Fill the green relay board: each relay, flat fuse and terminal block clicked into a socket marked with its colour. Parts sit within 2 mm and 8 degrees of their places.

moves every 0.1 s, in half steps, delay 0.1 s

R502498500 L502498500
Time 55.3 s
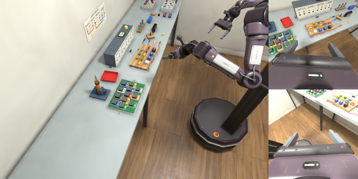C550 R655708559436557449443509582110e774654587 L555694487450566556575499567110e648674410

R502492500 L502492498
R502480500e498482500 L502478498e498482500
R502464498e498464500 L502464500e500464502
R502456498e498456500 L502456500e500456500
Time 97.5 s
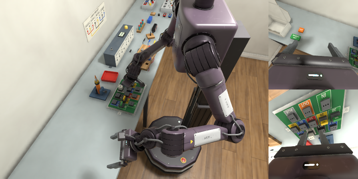C550 R485737453476596517440500420042e556676507 L473682319425566502503499600110e592662334

R548500606502544500500
R546500604500544502500
R546500604500544502500
R548500604502544500500
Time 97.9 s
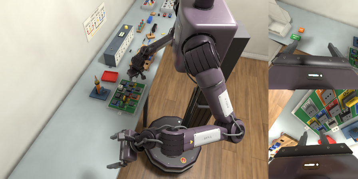C550 R496737477483595525417500445042e573673517 L473682319425566502503499600110e592662334

R548500604502544500500
R546498604500544500500
R546498602500544500500
R548500600502544500500
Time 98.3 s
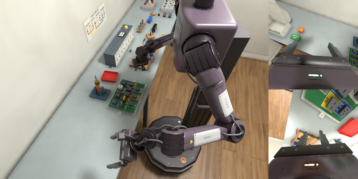C550 R506737500493596529403500476042e590669517 L473682319425566502503499600110e592662334

R548500602502544500500
R546500602500544500500
R546502602500544500500
R548506600502544500500
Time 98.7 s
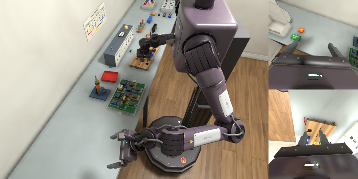C550 R517737522503596529401500510042e603668506 L473682319425566502503499600110e592662334

R546510598502542500500
R541524589500530500500e484514477
R533534573500520500500e484510500
R521534546
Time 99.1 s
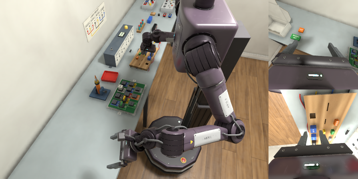C550 R527741543511595528407500537042e603671496 L473682319425566502503499600110e592662334

R508528517500504500500
R502514502
hold
hold
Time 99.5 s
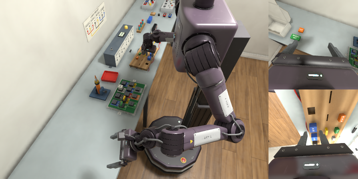C550 R528746547512595527408500540042e601671498 L473682319425566502503499600110e592662334

R502500500
hold
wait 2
R500502500
hold
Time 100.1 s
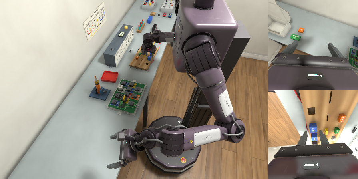C550 R528746547512595528408500540042e601671498 L473682319425566502503499600110e592662334

hold
R502498500
hold
R502506500
R500516500
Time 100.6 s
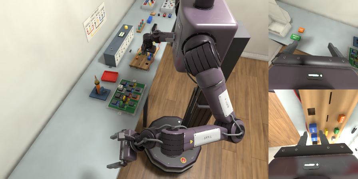C550 R528746546512595528408500540042e601671498 L473682319425566502503499600110e592662334

R500524500
R500530502
R502528502500498502500
R502518500
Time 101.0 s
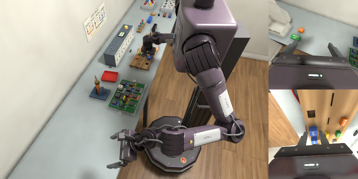C550 R528751546512595528408500540042e600671501 L473682319425566502503499600110e592662334

R502510500
hold
hold
R502498500500500500474
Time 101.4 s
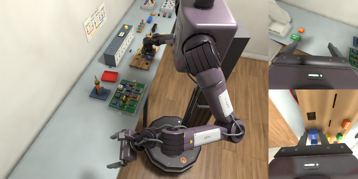C550 R528754546512595528408500539042e601670502 L473682319425566502503499600110e592662334

hold
hold
hold
hold
hold
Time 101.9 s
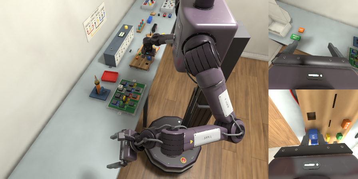C550 R528754546512595528408500539027e601670502 L473682319425566502503499600110e592662334

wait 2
R500482500
R498460498500498500500
R490440481500488500500
R478432460500474500500
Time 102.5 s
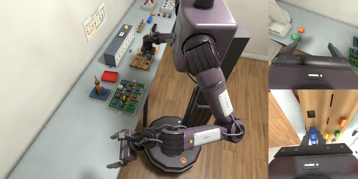C550 R527748546511595528407500538027e601671500 L473682319425566502503499600110e592662334

R467446447500458500500
R460466440500446500500
R458482440500442500500
R460492438500442500500
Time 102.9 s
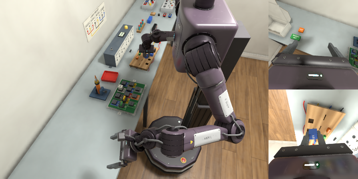C550 R519737533501595531400500504027e605668501 L473682319425566502503499600110e592662334

R460496438500444500500
R460498436498442500500e477488554
R457498434498442500500
R459500434498442500500
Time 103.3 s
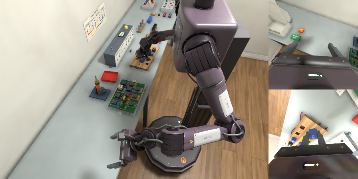C550 R510737519488595528408500460027e602665514 L473682319425566502503499600110e592662334

R459500434498442500500
R459498434498442500500
R459498434498444500500
R461500433500444502500
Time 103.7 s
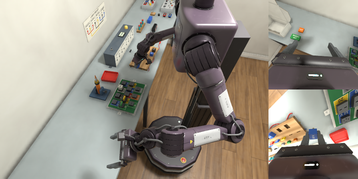C550 R500737504477595519435500424027e594664523 L473682319425566502503499600110e592662334

R463500433500442502500
R461498433498442500500
R461498431498442500500e445516495
R463500431500442500500e441514496
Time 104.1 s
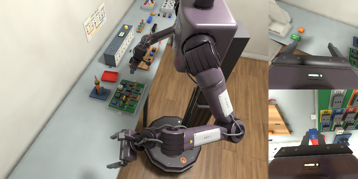C550 R491737489471595507475500403027e583666526 L473682319425566502503499600110e592662334

R465500433500444500500e443516487
R465498431498444500500e442518481
R465498433498442500500e440516478
R465498433500442500500e435512474
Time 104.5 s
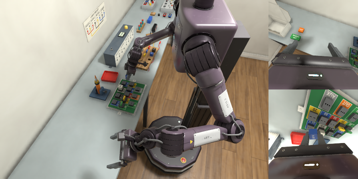C550 R482737473470595494519500402027e570669524 L473682319425566502503499600110e592662334

R465498433500444500500
R465498433500442500500
R465498433498442500500
R468500435498444500500
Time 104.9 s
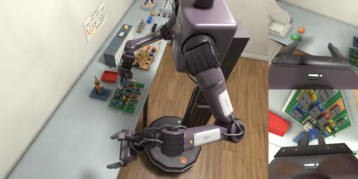C550 R474737458476595482560500420027e555671518 L473682319425566502503499600110e592662334

R468502435500444500500
R468504435500444500500
R465514429500450500500
R463524429500458500500
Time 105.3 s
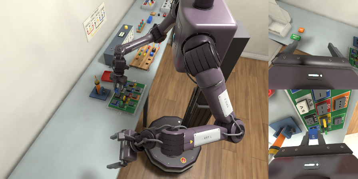C550 R466738443486595473588499453027e538670509 L473682319425566502503499600110e592662334

R473530452500476500500
R490532481500492502500
R500528498498498502500
R504518502
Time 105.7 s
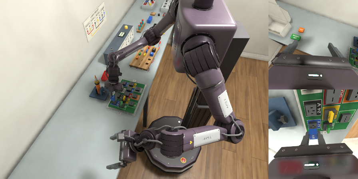C550 R460745433491595472595500468027e527667499 L473682319425566502503499600110e593662334

hold
R502500502
hold
hold
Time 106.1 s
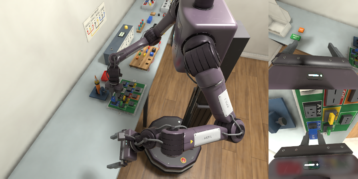C550 R461747434491595471595500468027e528668499 L473682319425566502503499600110e593662334

hold
hold
hold
hold
R502496502
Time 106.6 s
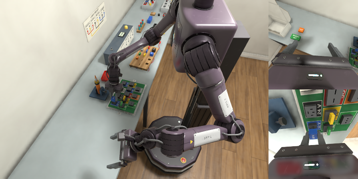C550 R461747434491595471595500468027e528668499 L473682319425566502503499600110e593662334

hold
hold
hold
R502502504
R502506504
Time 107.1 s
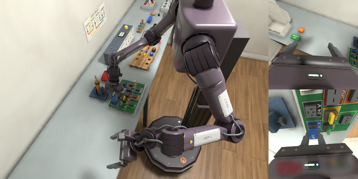C550 R461747434491595471595500468027e528668499 L473682319425566502503499600110e593662334

R502506502
R502508500
R502516502
R502524502
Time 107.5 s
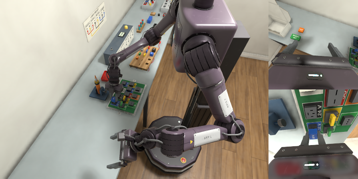C550 R460749434491595471595500468027e528668499 L473682319425566502503499600110e593662334

R502532502
R502538504502500500500
R502532504
R502530504
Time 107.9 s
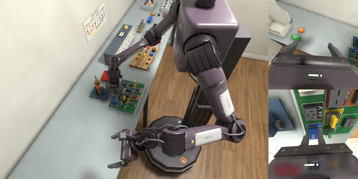C550 R460751434490595471595500468027e527667497 L474681319425566502503499600110e592662334

R502516504
R502504504
R502498504
R502496502
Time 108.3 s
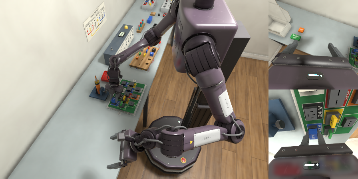C550 R460751434490595471595500468027e528668498 L473682319425566502503499600110e592662334

R502494502
hold
hold
R502498502500502500511
hold
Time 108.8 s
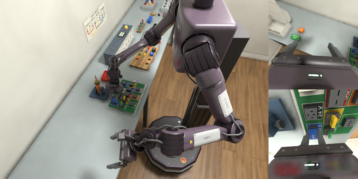C550 R460751434490595471595500468027e528668498 L473682319425566502503499600110e593662334

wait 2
R502500504
hold
R502498502
R502494502
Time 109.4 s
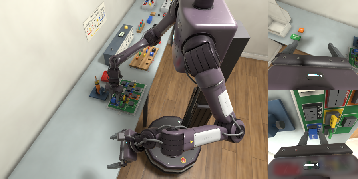C550 R460751434490595472594500467038e528668498 L473682319425566502503499600110e593662334

R502478502
R505462508500500500505
R515448527500504500500
R525442552500510500500
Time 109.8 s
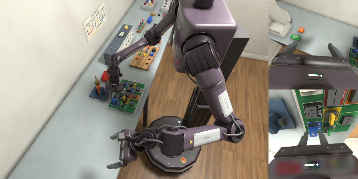C550 R461746434490595472594500467038e528668500 L473682319425566502503499600110e593662334

R535458575500520500500
R543478592500530500500
R546492598500536498500
R544498598500540498500
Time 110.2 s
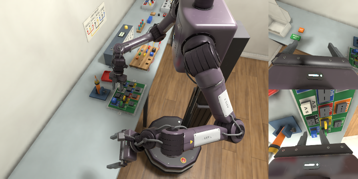C550 R468737450486595474588500453043e539669513 L473682319425566502503499600110e593662334

R544500598500542500500
R544500598500540500500
R544500600500540500500
R544500600500540500500
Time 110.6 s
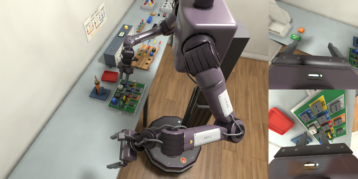C550 R477737471479596479570500428043e557666527 L473682319425566502503499600110e592662334

R546500600500540500500
R546500598500540500500
R546500598500540500500
R544500598500540500500
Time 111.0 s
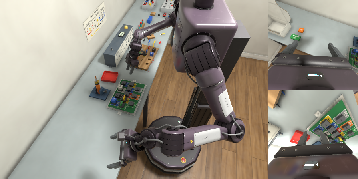C550 R487737493474596487544500410043e573657538 L473682319425566502503499600110e592662334

R544500598500540500500
R546500598500542500500
R548500600502542500500e548452517
R548500600502540500500
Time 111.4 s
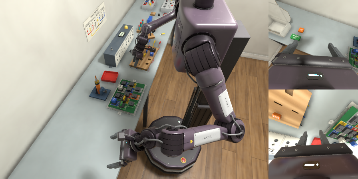C550 R497737515471596495513499401043e585645546 L473682319425566502503499600110e592662334

R548500598500540500500
R546500598500540500500
R548506598500540500500
R545512596502538500500
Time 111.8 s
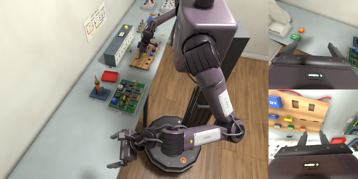C550 R508737538471596505482499402043e595636547 L473681319425566502503499600110e592662334

R542524584502528498500
R535534569500516500500
R520532540500508500500
R507524513
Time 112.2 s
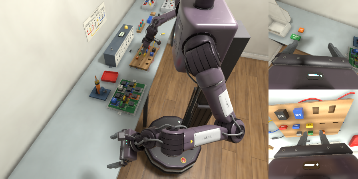C550 R517742556473596511461499408043e600636544 L473681319425566502503499600110e592662334

R502514502
hold
hold
hold
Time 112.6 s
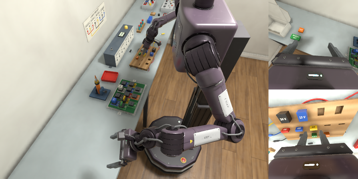C550 R518746558474596511460500408043e599638544 L473681320425566502503500600110e592662334

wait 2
R502500496
hold
R500498498
hold
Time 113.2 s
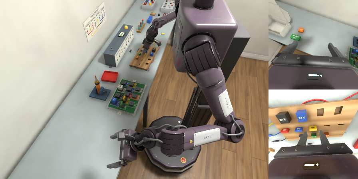C550 R518746558474596511460500408043e599638544 L473681320425566502503500600110e592662334

hold
hold
R502510500e494500503
R502522500
R502528500
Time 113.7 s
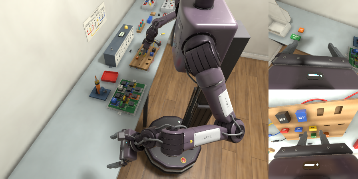C550 R518747558474596511460500408043e599638544 L473681320425566502503500600110e592662334

R502528500
R502522498
R502514498
hold
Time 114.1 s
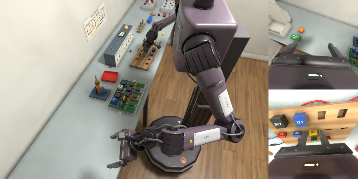C550 R517753558474596511460500408043e597642543 L473681320425566502503499600110e592662334

hold
R502498500502500502474
hold
R502498498500500500500
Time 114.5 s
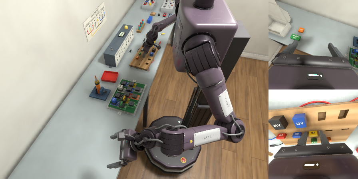C550 R517754558473596512460500408043e597642542 L473681320425566502503499600110e592662334

hold
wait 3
R502500500
hold
hold
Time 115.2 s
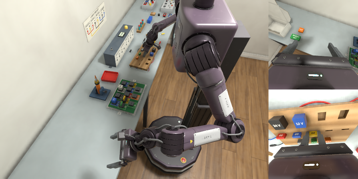C550 R518754558473596512460500408028e597642542 L473681320425566502503499600110e592662334

R502480500
R502460496
R496442476
R488432455
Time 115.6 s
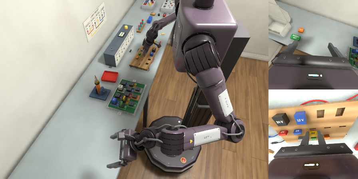C550 R517748557473596512460500408028e598639543 L473681320425566502503500600110e592662334

R479442432500498500500e505486506
R473464412e492502503
R471480404500496500500
R469490403
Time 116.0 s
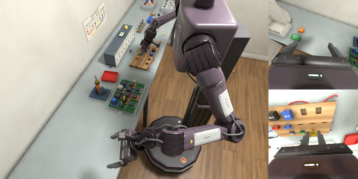C550 R512737541473596512462500408028e599637544 L473681319425566502503500600110e592662334

R470496402
R470498400500498500500
R470500400500496500500
R470500400498496500500
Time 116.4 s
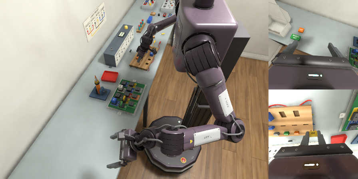C550 R504737519473596512463501407028e594647541 L473682319425566502503500600110e592662334

R470498402498496500500
R470500402
R470504402500498502500
R470508402500496502500
